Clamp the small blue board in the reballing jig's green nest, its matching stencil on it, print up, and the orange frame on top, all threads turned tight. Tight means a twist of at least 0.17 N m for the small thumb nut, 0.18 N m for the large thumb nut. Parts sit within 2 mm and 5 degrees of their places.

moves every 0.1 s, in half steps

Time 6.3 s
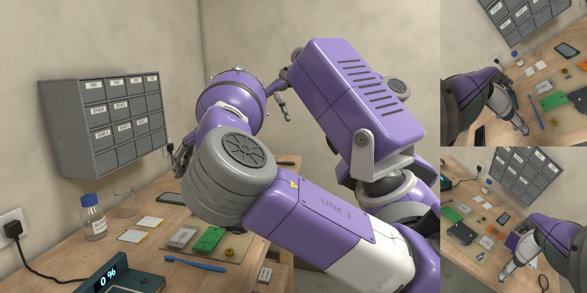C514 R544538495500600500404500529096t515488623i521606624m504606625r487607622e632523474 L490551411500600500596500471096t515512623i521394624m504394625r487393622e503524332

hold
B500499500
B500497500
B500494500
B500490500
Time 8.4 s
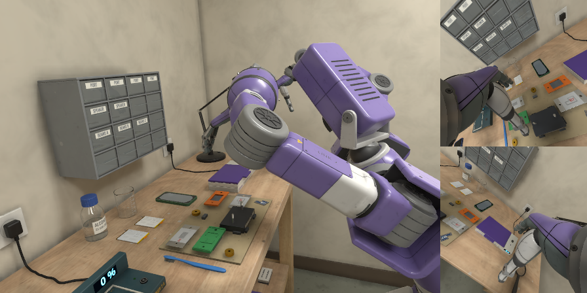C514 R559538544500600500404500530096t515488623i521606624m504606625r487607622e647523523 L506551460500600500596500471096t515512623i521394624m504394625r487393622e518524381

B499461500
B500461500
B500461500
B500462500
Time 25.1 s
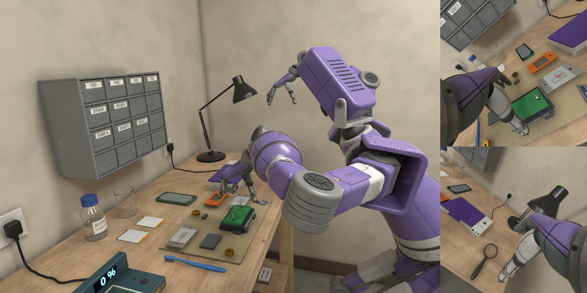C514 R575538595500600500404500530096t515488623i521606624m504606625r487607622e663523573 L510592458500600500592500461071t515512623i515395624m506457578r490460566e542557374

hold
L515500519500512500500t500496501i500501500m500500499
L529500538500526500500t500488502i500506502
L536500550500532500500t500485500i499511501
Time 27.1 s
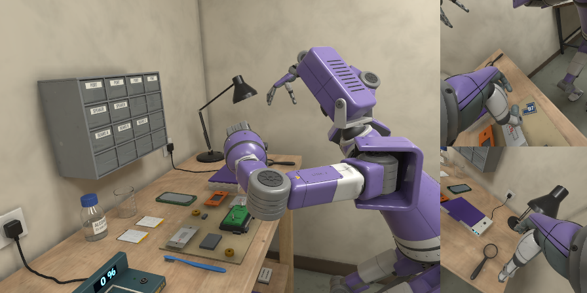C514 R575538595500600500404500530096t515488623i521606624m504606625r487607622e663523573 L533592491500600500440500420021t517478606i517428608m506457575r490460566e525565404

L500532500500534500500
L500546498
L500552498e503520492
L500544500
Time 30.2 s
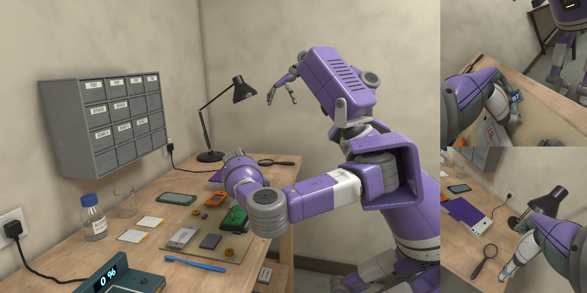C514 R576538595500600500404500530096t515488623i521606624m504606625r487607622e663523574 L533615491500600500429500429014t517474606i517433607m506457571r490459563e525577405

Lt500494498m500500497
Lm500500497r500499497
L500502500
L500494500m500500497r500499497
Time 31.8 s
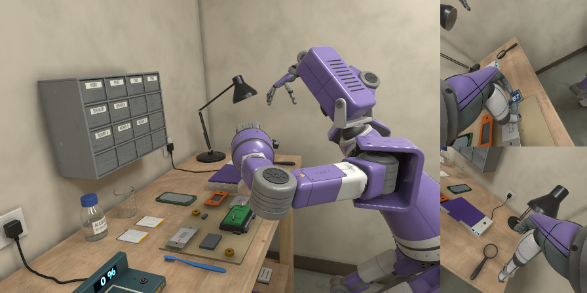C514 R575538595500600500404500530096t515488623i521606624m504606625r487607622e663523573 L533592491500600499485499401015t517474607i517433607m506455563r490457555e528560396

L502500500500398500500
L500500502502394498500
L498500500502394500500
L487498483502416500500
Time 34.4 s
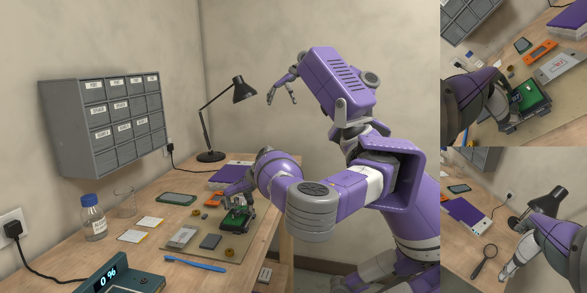C514 R575538595500600500404500530096t515488623i521606624m504606625r487607622e663523573 L509606459493600499593506463015t517474607i517433607m506455563r490457555e541561374

L502504500
L504502502
L506500502
L504500502
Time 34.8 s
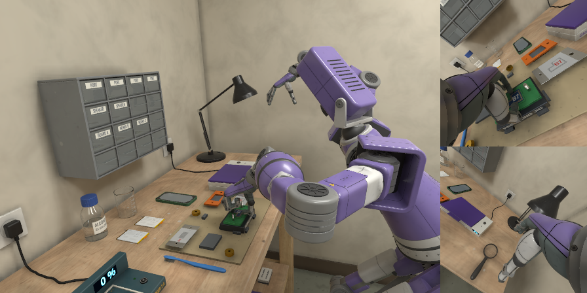C514 R575538595500600500404500530096t515488623i521606624m504606625r487607622e663523573 L510607459493600499593506463015t517474607i517433608m506455563r490457555e541562374

L502500502500500496500
L500502502501500492500
L500502500501500492500
L500502500501500492500
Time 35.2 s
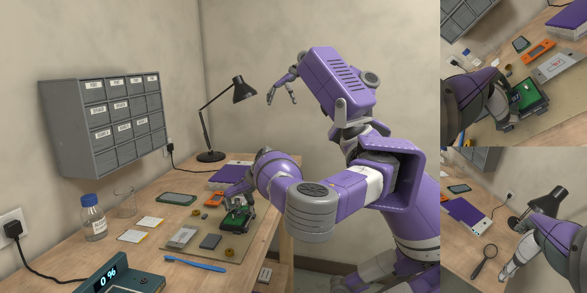C514 R575538595500600500404500530096t515488623i521606624m504606625r487607622e663523573 L510607459497600500593502463015t516474607i517433608m506455563r490457555e541561374

L498502500
hold
L500502500
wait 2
Lt500497499i500503499
Lt499500500i500501500
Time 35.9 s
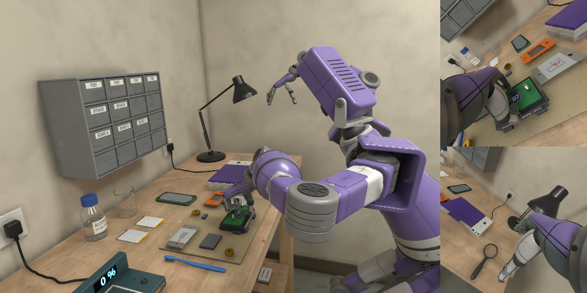C514 R576538595500600500404500530096t515488623i521606624m504606625r487607622e663523574 L510607459499600500593500463015t516474607i517433608m506455563r490457555e541561374

Lt500501500i500499500
Lt500502500i500498500
Lt500503500i500497500
Lt500504500i500496500
Lt499505500i499495500
Li499495500
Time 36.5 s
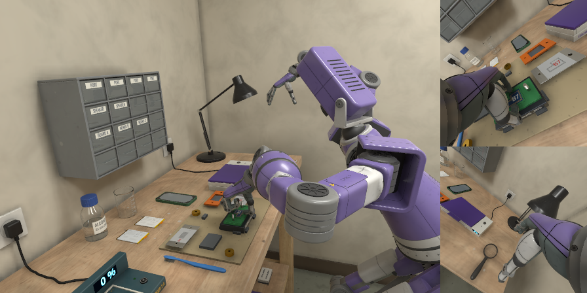C514 R576538595500600500404500530096t515488623i521606624m504606625r487607622e663523573 L510607459500600500593500463021t516478606i517429607m506455563r490457555e541562374

Li499496501
Lt500502501
Lt501501500m500502512r500503510
Lt501497500i500502500m500502511
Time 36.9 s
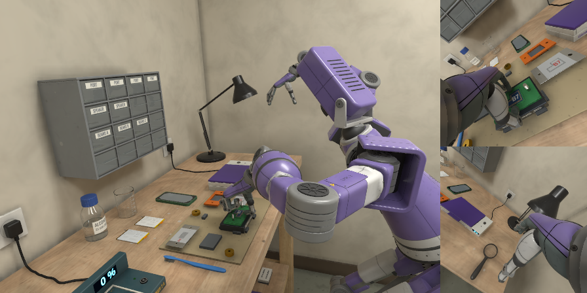C514 R576538595500600500404500530096t515488623i521606624m504606625r487607622e663523573 L510607459499600500593500463024t516481607i517427607m506456565r490458558e541561374

Lt501494499i501505499m500501505r500501505
Lt501493498i501506498m500500497r500500497
Lt501495499i501505499m500500497r500500497
L500496500t500503501i499497502m500500504r500501504
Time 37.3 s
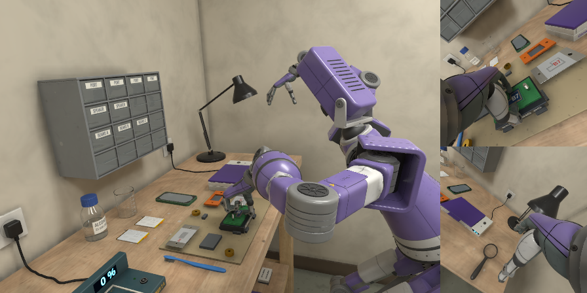C514 R576538595500600500404500530096t515488623i521606624m504606625r487607622e663523573 L510608459500600500593500463016t516476606i517432606m506457569r490459561e541562374

L500488500i499495502
L500474500r500500504
L500456500i500498500
L501442512t499505500i499495500
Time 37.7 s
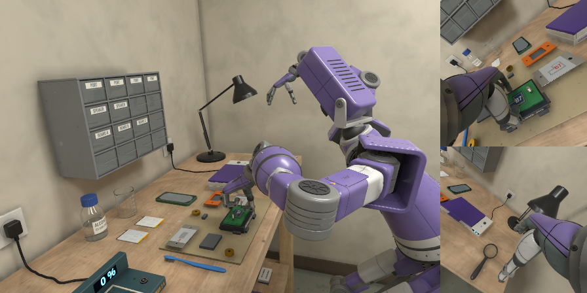C514 R575538595500600500404500530096t515488623i521606624m504606625r487607622e663523573 L510602459499600500593500463022t516479607i517427608m506457574r490460566e541560374

L502434534500502498500t499510506i499490506
L506448560t499511509i499489510e462464559
L510472584t499507508e451468580
L511492595e450472594
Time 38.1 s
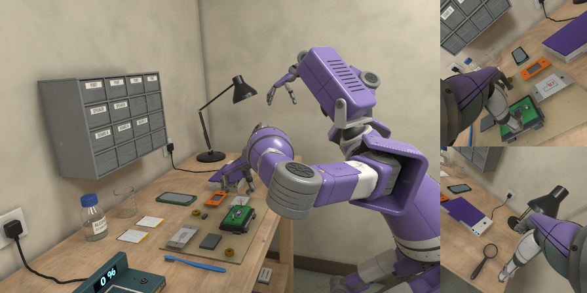C514 R575538595500600500404500530096t515488623i521606624m504606625r487607622e663523573 L511592471501600500593499462039t515490615i515415617m506457574r490460566e534553386

L511500599t499502502
L510516588t500501501
L509538572
L505548548
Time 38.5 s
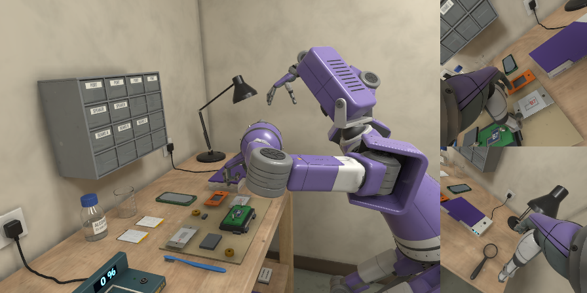C514 R576538595500600500404500530096t515488623i521606624m504606625r487607622e663523573 L513595489501600499593499462040t515491617i515415618m506457574r490460566e526552405

L502544522
L500532506
hold
L502504500
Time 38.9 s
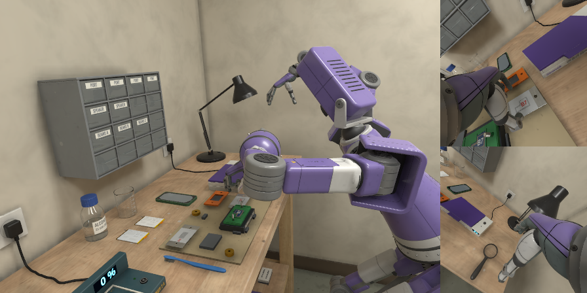C514 R575538595500600500404500530096t515488623i521606624m504606625r487607622e663523573 L514602492500600500593500462040t515491617i515415618m506457574r490460566e524555408

hold
L500500500500502500500
hold
hold
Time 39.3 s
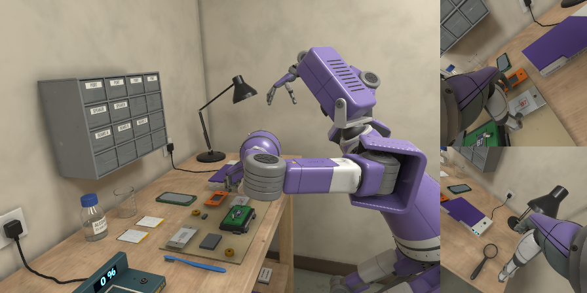C514 R575538595500600500404500530096t515488623i521606624m504606625r487607622e663523573 L514602492500600500592500461040t515491617i515415618m506457574r490460566e524555408

L498522498
L498544498e498520496
L500548498e498520496
L500538500e498518498
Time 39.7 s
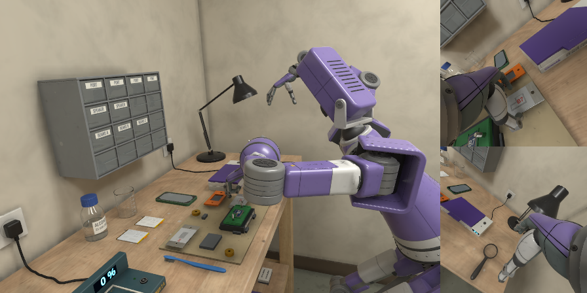C514 R575538595500600500404500530096t515488623i521606624m504606625r487607622e663523573 L513609492500600500592500461040t515491617i515415618m506457574r490460566e524559407

L500524500e498514498
L500512500t500498497i500503496e500504500
L500506500t501492490i501508490
Lt501492495i500505497
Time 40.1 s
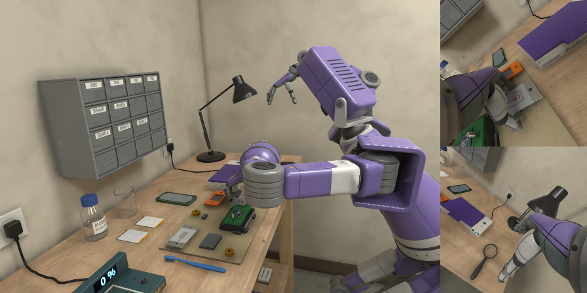C514 R576537595500600500405500530096t515488623i521606624m504606625r487607622e663523574 L513612492500600500592500461035t515488613i516419613m506457574r490460566e524560407

Lt500496500i500502501m500500498r500500498
Li500503503m500500497r500500497
L500502500t500497500i501505498m500500497
Li500505498m500500497r500500497
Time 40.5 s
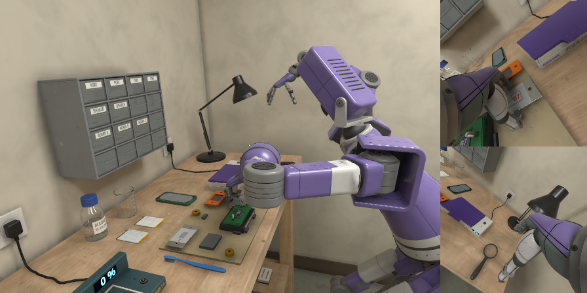C514 R576538595500600500404500530096t515488623i521606624m504606625r487607622e663523574 L513613492500600500592500461033t515487612i516420613m506457571r490460563e524560407

Lm500500497r500500497
Lm500500497
Lm500500497r500500497
hold
Lm500500497r500499498
hold
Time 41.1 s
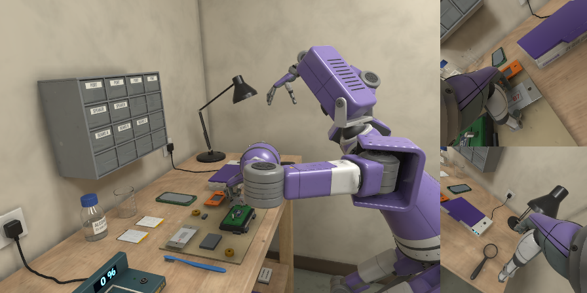C514 R575538595500600500404500530096t515488623i521606624m504606625r487607622e663523574 L513613492500600500592500461033t515487611i515420612m506456566r490459559e524560407

L500500500
Lm500499499r500499499
L500498500
hold
L500498500
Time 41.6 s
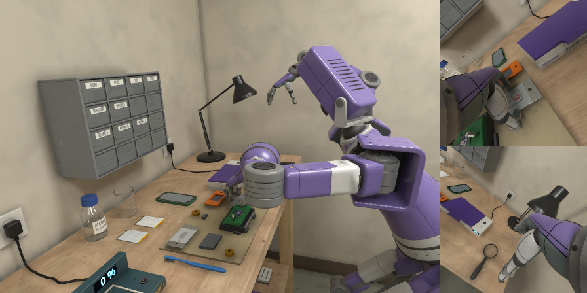C514 R575538595500600500404500530096t515488623i521606624m504606625r487607622e663523574 L513612492500600500592500461032t515486611i515421612m506456564r490458558e524560407

hold
L500500500i501503499
L500498500
L500496500
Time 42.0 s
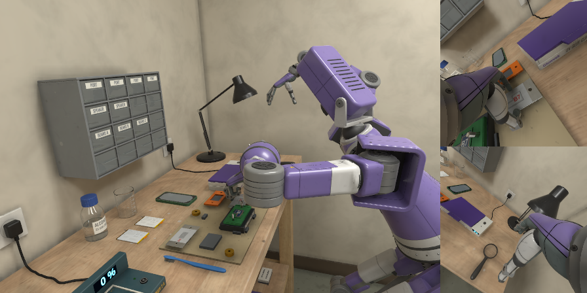C514 R575538595500600500404500530096t515488623i521606624m504606625r487607622e663523574 L513612492500600500592500461030t515485611i516422612m506456564r490458558e524560407

L500492500t500498499
L500486500
L500474500
L500454500
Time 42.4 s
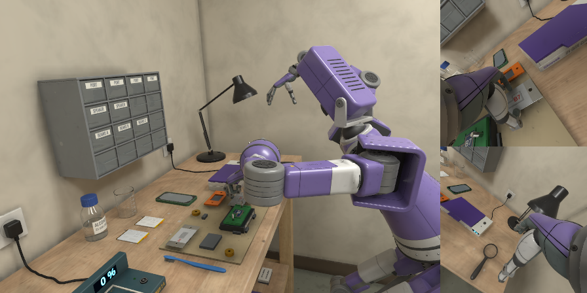C514 R575538595500600500404500530096t515488623i521606624m504606625r487607622e663523574 L513609492500600500592500461030t515484611i516422612m506456564r490458558e524558407

L500434494
L497420482
L493428458e519464455
L491456428e529482424
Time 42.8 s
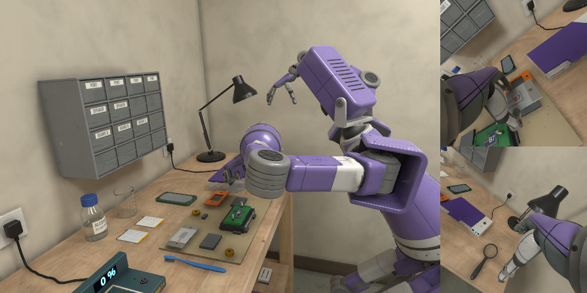C514 R575538595500600500404500530096t515488623i521606624m504606625r487607622e663523574 L513594488500600500592500461030t515484610i516422612m506456564r490458558e526551403

L490482406e538504407
L487494399e547512401
L487508403
L488522415
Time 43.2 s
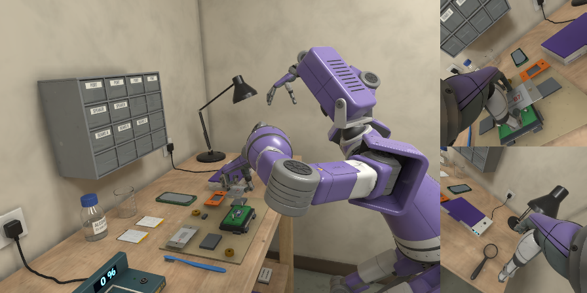C514 R575538595500600500404500530096t515488623i521606624m504606625r487607622e663523573 L510592467500600500592500461030t515484610i516422612m506456564r490458558e536554382

L492532436
L496536468
L499530490
L500518500
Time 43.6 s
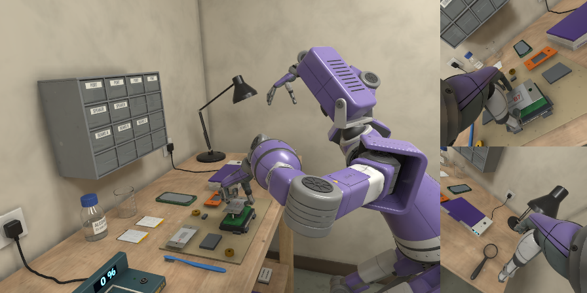C514 R575538595500600500404500530096t515488623i521606624m504606625r487607622e663523573 L509599459500600500592500461030t515484610i516422612m506456564r490458558e542559374

hold
hold
hold
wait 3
L500502500500500502500
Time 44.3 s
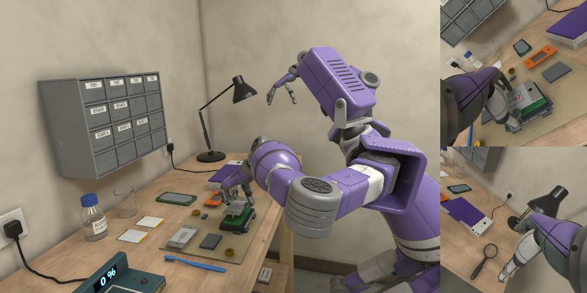C514 R575538595500600500404500530096t515488623i521606624m504606625r487607622e663523573 L509600459500600500592500461030t515484610i516422612m506456564r490458558e542559374

L500504500500498502500
L500506500
L500508500
L500506500
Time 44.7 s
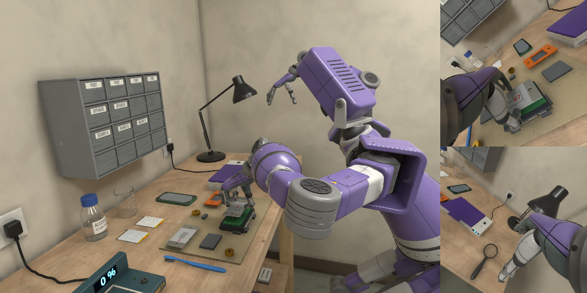C514 R575538595500600500404500530096t515488623i521606624m504606625r487607622e663523573 L509601459500600500593500462030t515484610i516423612m506456564r490458558e542559374

L500504500
L498504500
hold
hold
L500500500
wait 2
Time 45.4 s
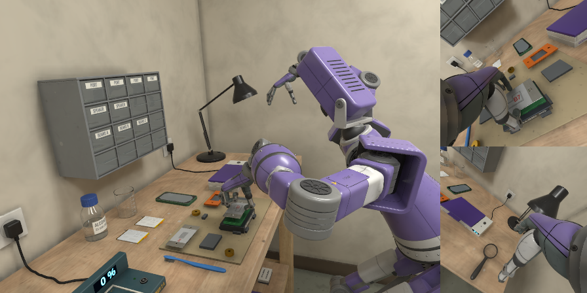C514 R575538595500600500404500530096t515488623i521606624m504606625r487607622e663523573 L509602459499600500593500462030t515485610i516423612m506456564r490458558e542560374

L498506500494500494500
L498510502489502489500
L496512502489502485500
L496512502493500484500
